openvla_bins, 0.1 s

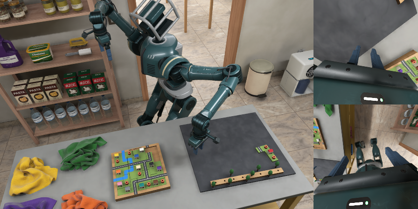R -286 -286 1329, 8 72 69, -51 -56 65, 110. L 209 227 1192, 7 71 70, -71 53 -46, 32. Base. Camera 1090, -8 -72 -69

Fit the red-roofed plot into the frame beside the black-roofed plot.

128 128 128 128 128 128 255 147 126 128 128 133 133 74 128 128 128
